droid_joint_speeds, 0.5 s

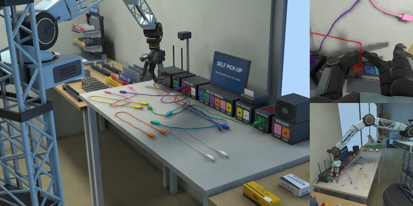R joints -1 69 5 64 -9 45 -61, 920 55 60, 5 -2 -100, 34 94 0, 7, tips 0 -18 175, 30 103 173, 0 13 177, -30 97 176. Torso joints 634. Base. Camera -932 -1194 705, 78 53 -33, 55 -83 -4

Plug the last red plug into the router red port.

[0.01, 0.03, 0.00, -0.06, 0.00, 0.03, -0.02, 1.00, 0.000, 0.000, 0.000, 0.000, 0.000, 0.000, 0.000, 0.000, 0.000, 0.000, 0.000, 0.000, 0.000, 0.000, 0.000, 0.000]
